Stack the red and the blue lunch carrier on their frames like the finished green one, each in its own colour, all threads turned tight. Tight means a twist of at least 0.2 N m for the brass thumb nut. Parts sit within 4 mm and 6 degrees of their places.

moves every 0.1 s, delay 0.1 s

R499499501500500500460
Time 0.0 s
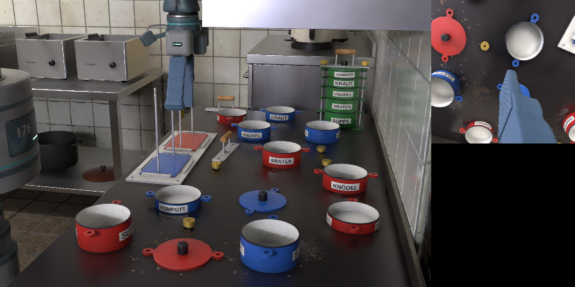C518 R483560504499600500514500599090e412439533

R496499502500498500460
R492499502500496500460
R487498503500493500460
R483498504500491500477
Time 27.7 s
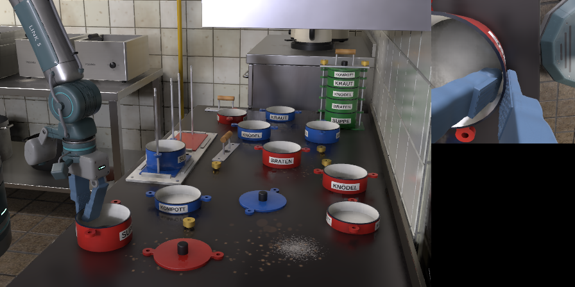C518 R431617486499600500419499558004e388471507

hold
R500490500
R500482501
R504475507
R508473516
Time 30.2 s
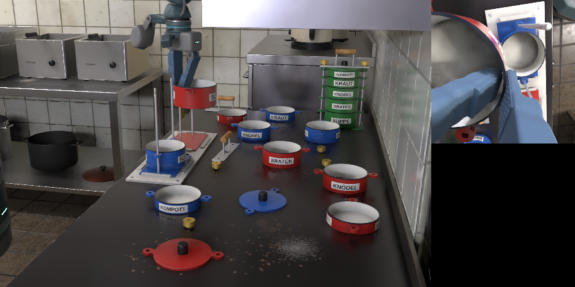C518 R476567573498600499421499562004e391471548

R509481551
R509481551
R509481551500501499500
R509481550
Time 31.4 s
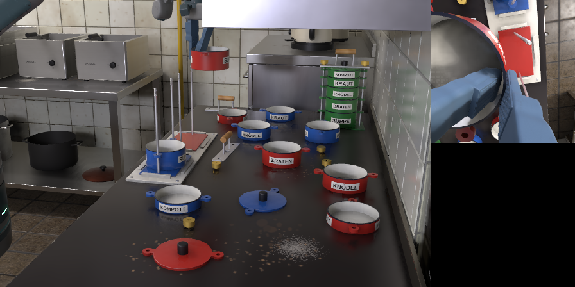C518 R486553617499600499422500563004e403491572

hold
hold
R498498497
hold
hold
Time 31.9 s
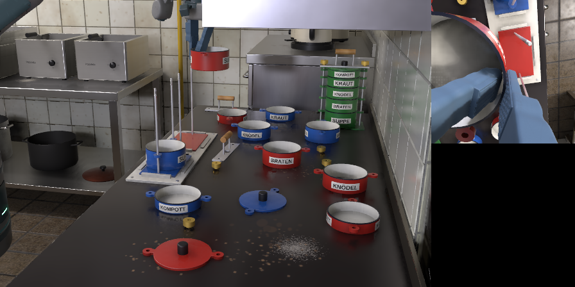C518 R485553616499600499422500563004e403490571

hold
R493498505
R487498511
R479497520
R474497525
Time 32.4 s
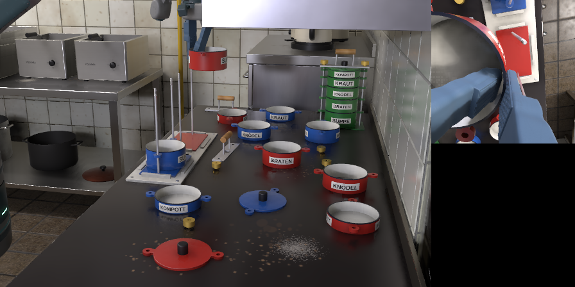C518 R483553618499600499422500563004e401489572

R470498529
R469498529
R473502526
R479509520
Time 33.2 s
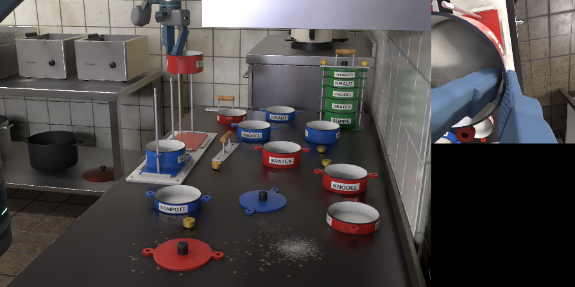C518 R467560636500600498422501563004e392485579

R499514499500500499500
R499509499
R498507499
R499506499
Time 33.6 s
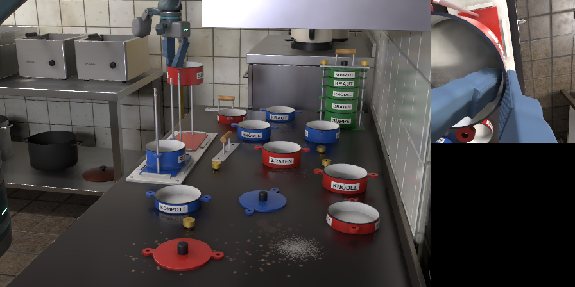C518 R467568636500600499422501563004e393486580

R499503499
hold
hold
hold
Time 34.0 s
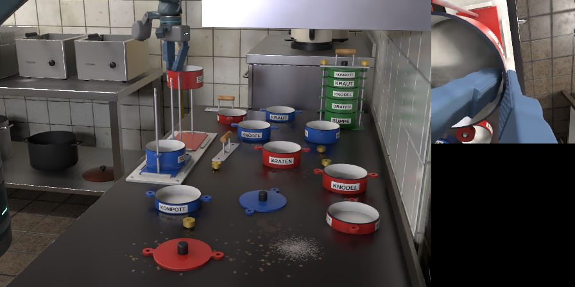C518 R467570636500600499422501563004e393486580

R499511499
R499525499
R499541499
R499546499
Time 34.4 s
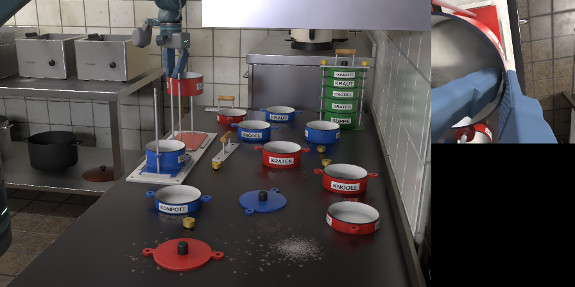C518 R467577636500600498422501563004e394487581

R499552499
R499552499
R499549499
R499543499
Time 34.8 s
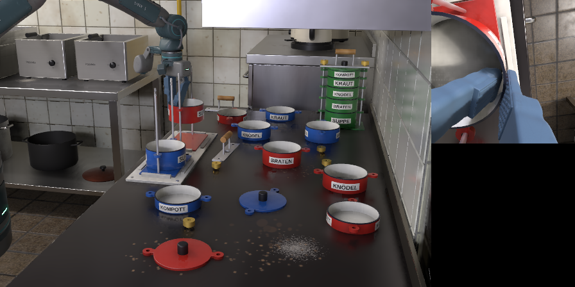C518 R467599636499600498422501562004e398494584

R499532499
R499522499
R499513499
R499508499
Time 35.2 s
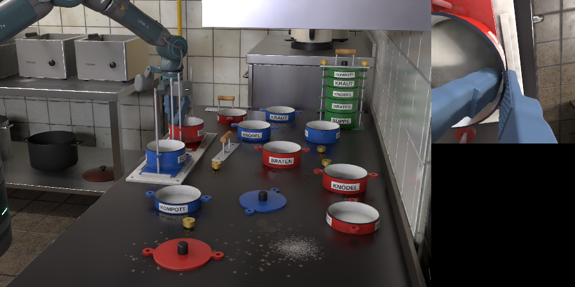C518 R467613636500600499422501562004e401500586

hold
hold
hold
R499499500500500500512
hold
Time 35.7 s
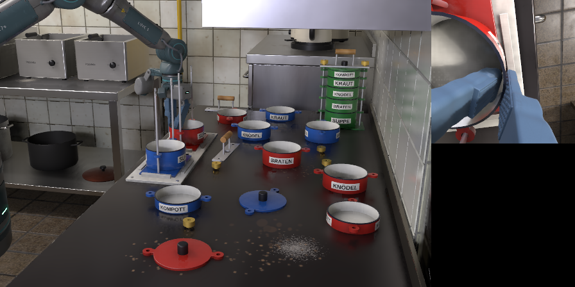C518 R467614636500600499422501562004e401501586

hold
hold
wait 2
R498490500
R497480501500500500509
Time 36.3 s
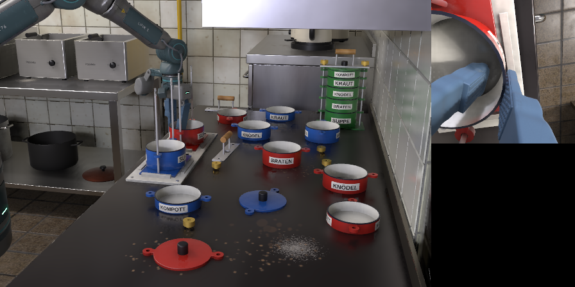C518 R467614636500600499422501562018e401502587

R498466500500499500500
R501456497500497499500
R508450490498492498500
R516449482497486497500
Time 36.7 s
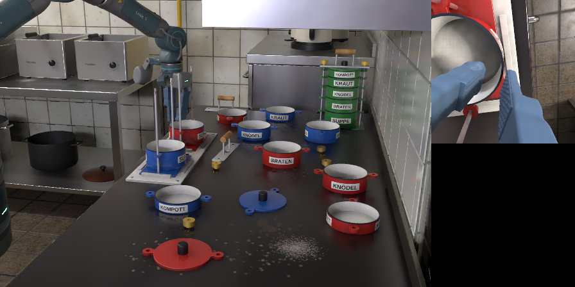C518 R466603636500600499421501561027e399496585

R525455474496481497500
R532463468497478496500
R537474463497476496500
R538480459498476496500
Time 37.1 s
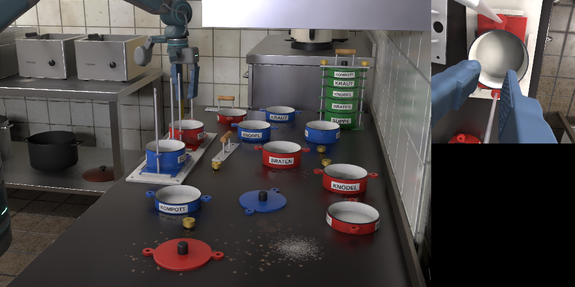C518 R476585627505600495408507540027e398490578

R536485455499475495500
R533489452500475495500
R531494450501475494500
R531500452501475494500
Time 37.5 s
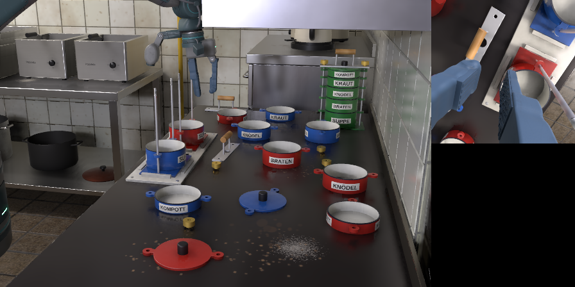C518 R491579609513599497401513505027e401487569

R531510457501476493500
R533521464501477492500
R535532471502479491500
R536536477503481491500
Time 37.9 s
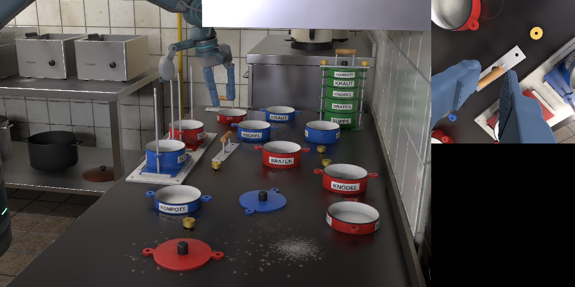C518 R504583591521598505407521471027e406487558

R539536480503482492500
R542531481503483494500
R543523481504483496500
R541515483504484497500
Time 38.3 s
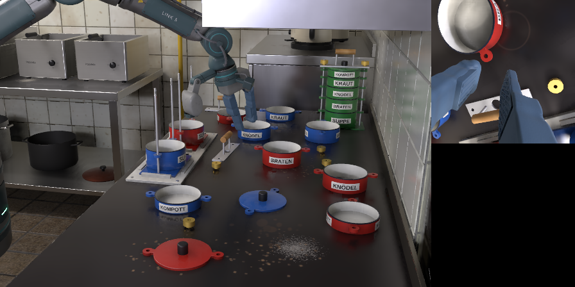C518 R520598582527595516420531449027e417499552

R532504486502487498500
R521498490500491499500
R510501495
R503510497500499499500
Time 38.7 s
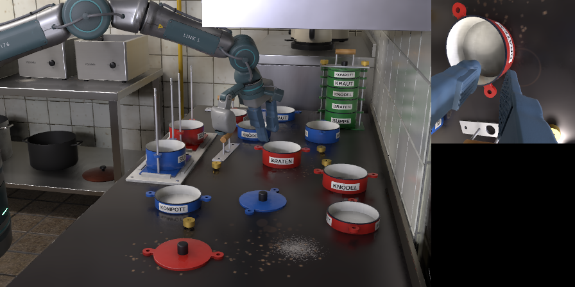C518 R534602576525594523431534436027e426517547

R499509500
R498503500
hold
hold
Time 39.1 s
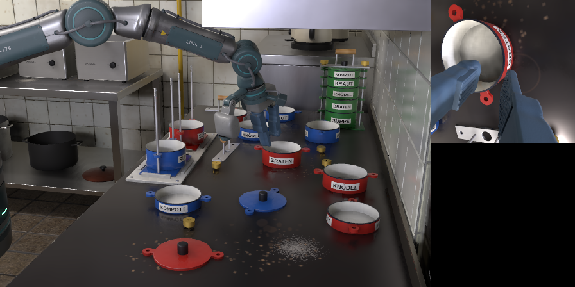C518 R535605576525594524432535435027e427519547

R499506499
R499513499
R498517499
R498515499
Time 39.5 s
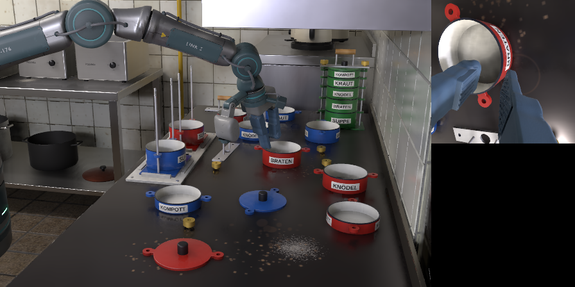C518 R535608576525594524432535435027e428521547

R499514500
R499514500
R500513501
R502510502
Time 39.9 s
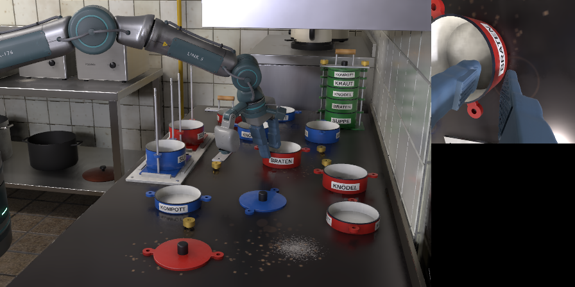C518 R535615576525594524432535435027e429524547

R503508503
R502506503
R500502501
hold
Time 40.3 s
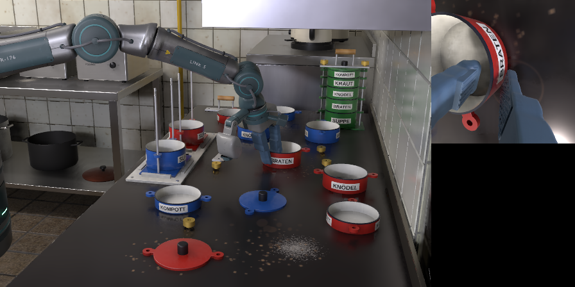C518 R536619577525594524432535435027e430529548

hold
R499498499500500500473
hold
hold
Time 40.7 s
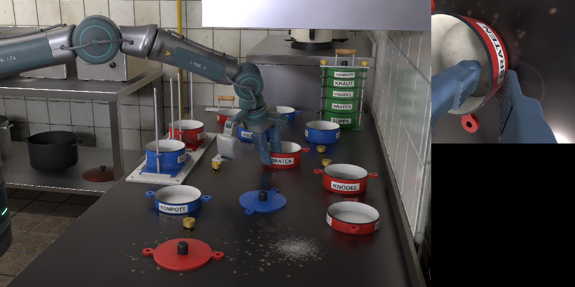C518 R536619577526594524432535435027e430530548

hold
hold
hold
hold
hold
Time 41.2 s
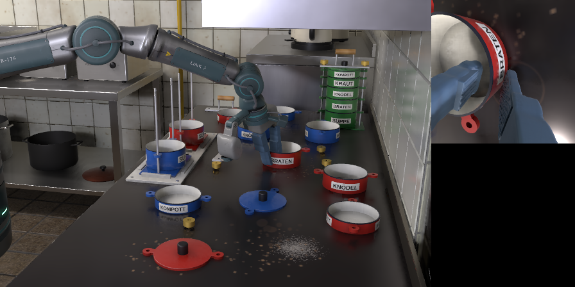C518 R536619577525594523432535435017e430530548

hold
hold
hold
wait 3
R498496500
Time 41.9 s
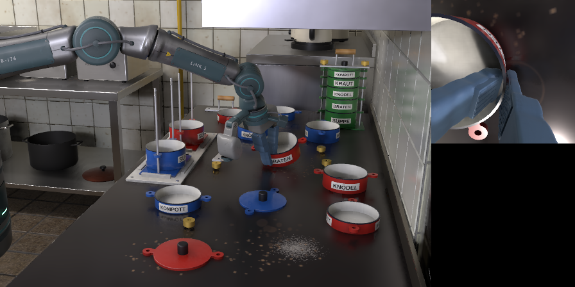C518 R536619577525594523432534435003e430530548

hold
hold
hold
R499490499
R498481499
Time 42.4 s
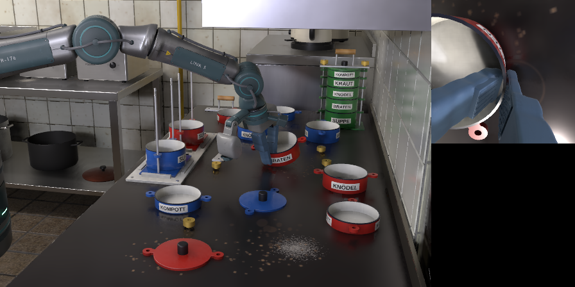C518 R536619577525594523432534435003e430529548

R493472501500503499500
R485469503500507499500
R476465506499512499500
R468464507498516500500
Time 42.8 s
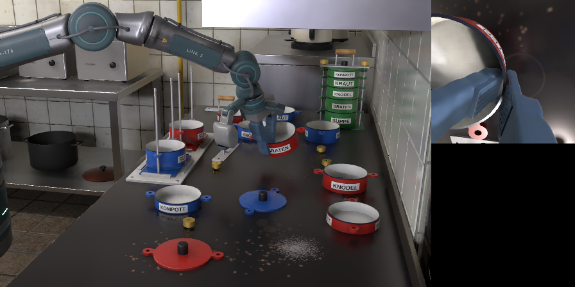C518 R534610578527594522429535438003e427519549

R462463509498520501500
R460461509498522501500
R461458509497523503500
R465456510498524505500
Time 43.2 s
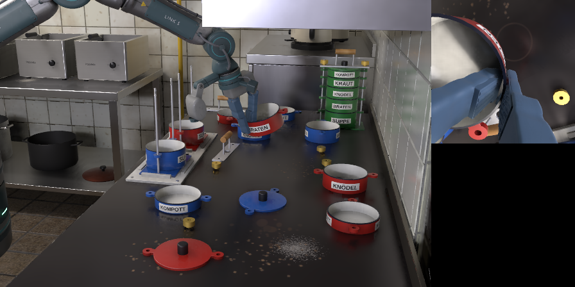C518 R520596582532594512415534459003e414496553

R471455512499526507500
R475455515500528509500
R478460520500530509500
R479466525501531509500
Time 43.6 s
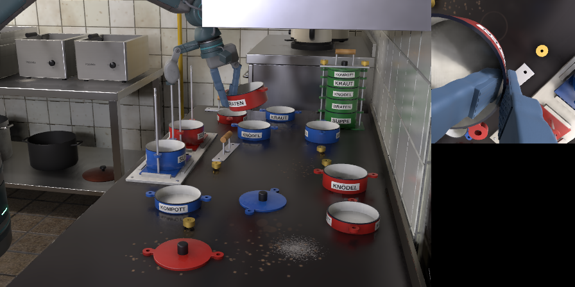C518 R508578587525597499403525492003e405487558

R479471528502531508500
R479472529503531508500
R480474530504531507500
R481475530505530507500
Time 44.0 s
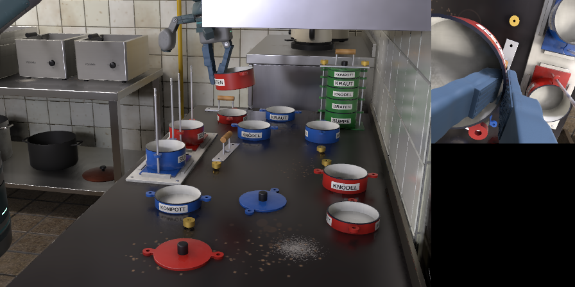C518 R500566598512599493408514536003e405490565

R483476528505527506500
R485478523505524504500
R488483518504518503500
R491488512503513502500
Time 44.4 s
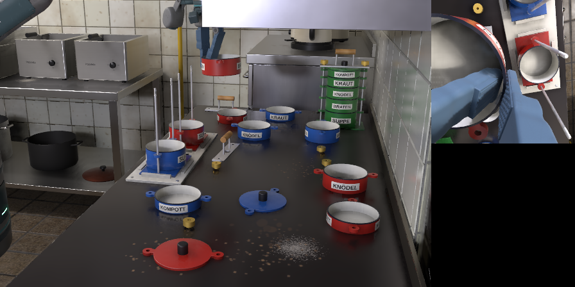C518 R493557610502600496428504570003e407494570

R496494505
R498497501
R499498499500500500500
hold
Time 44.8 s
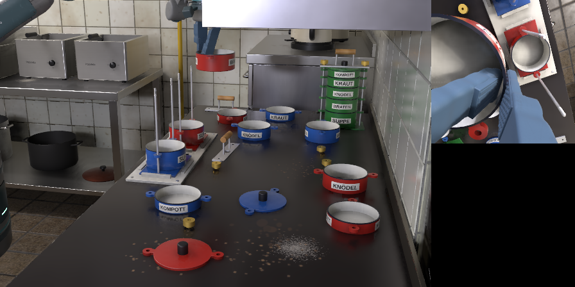C518 R491554613499600499437500578003e407495571

hold
hold
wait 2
R498499499
hold
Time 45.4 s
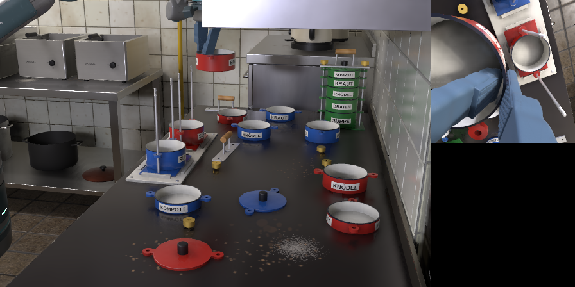C518 R491554613499600499437500578003e407496571

hold
hold
R492498505
R485498513
R476497523499500499500
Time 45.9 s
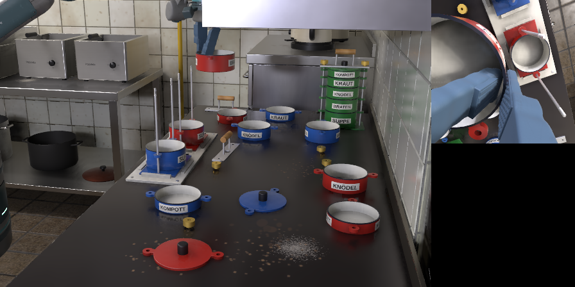C518 R491555614499600499437500578003e407495571

R471497529
R468498532
R467498532
R468500531
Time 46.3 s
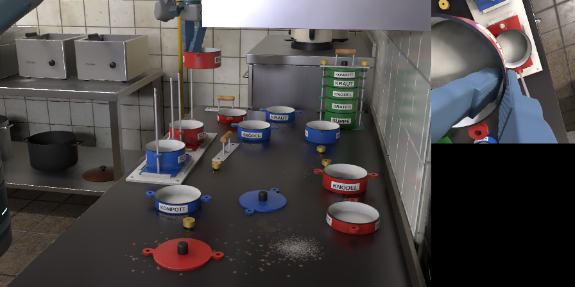C518 R480554626500600498437501578003e400490576

R472503528
R480513519500501500500
R489521510
R495524503
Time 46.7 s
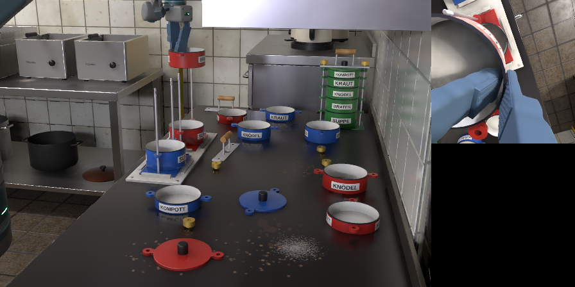C518 R470557637500600498438502578003e394488581

R498521500
R499515499
R499510499
R499507499
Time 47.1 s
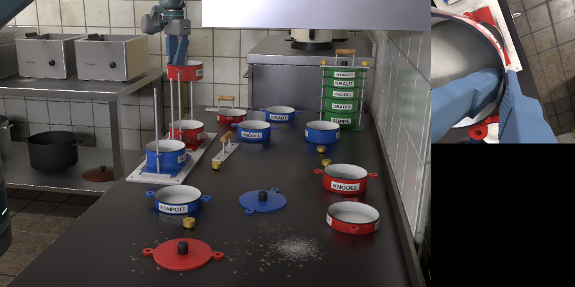C518 R469567638499600498438501578003e394489581

R499506499
R499503499
hold
hold
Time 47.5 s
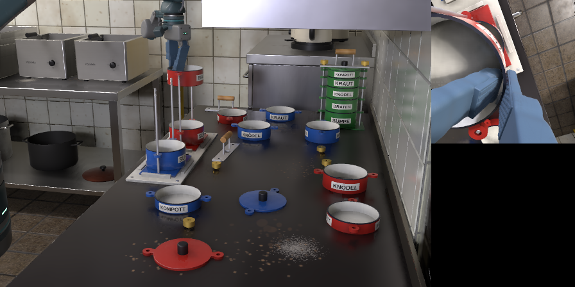C518 R469570638499600498438501578003e395489582

hold
hold
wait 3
R499511499
R499525499
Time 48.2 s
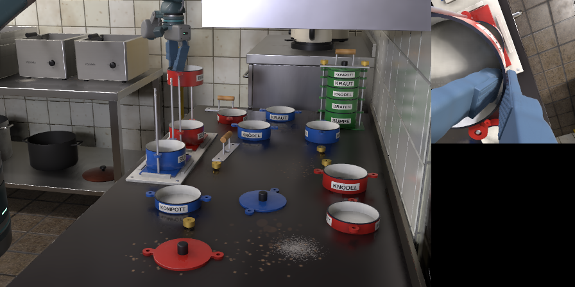C518 R469570638500600498438501578003e395489582

R499540499
R499545499
R499547499
R499542499
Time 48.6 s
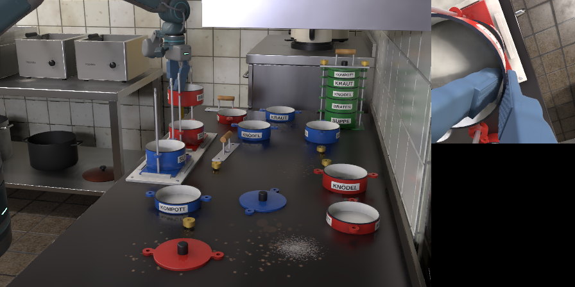C518 R469587638499600498438501578003e397493583

R499532499
R499522499
R499513499
R499508499
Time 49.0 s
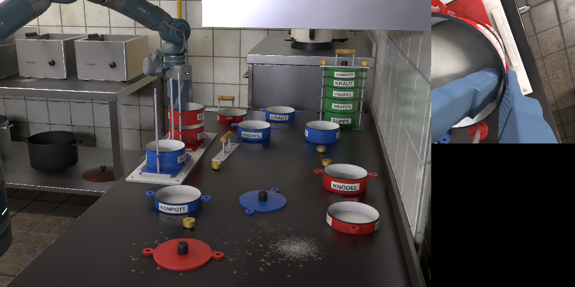C518 R469601638499600498438501578003e400498585

hold
R499500499
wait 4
R499499499500500500512
hold
hold
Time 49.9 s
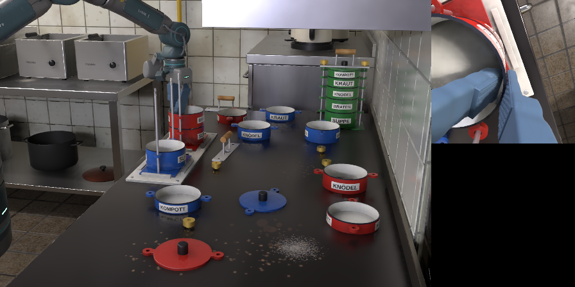C518 R469602638500600498438501578003e400499586

hold
hold
hold
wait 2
R498490501
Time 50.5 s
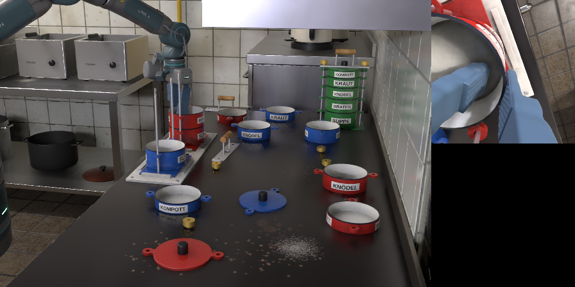C518 R469602638499600498438501578018e400499586

R497481502500500500509
R497471501
R500467497500498499500
R506468488499494498500
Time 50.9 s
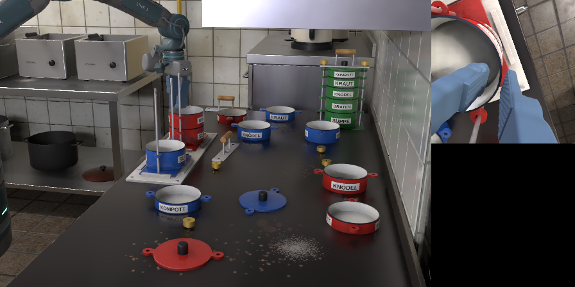C518 R468595639500600498438501578022e399496585

R513473478498490498500
R520483471497488498500
R524490469497487497500
R520497474498489498500
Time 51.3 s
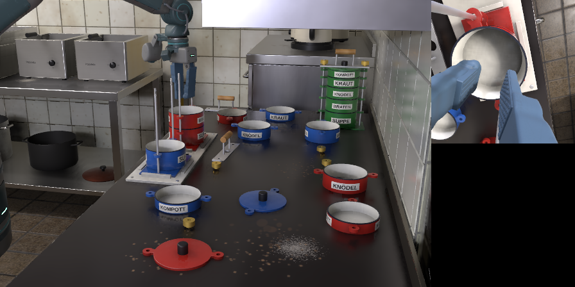C518 R474586630503600496427505568027e398492581

R514498481498492498500
R507499490
hold
hold
